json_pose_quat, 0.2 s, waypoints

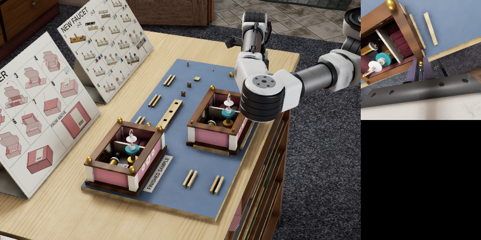R 548 14 103, 0 0 -100, -1 -100 0, 14. Base. Camera -72 1401 1060, 44 -69 -57, -86 -52 -2
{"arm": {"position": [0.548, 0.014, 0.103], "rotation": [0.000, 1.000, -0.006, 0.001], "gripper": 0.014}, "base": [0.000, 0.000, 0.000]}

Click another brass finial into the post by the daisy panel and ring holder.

{"arm": {"position": [0.548, 0.014, 0.097], "gripper": 0.008}}
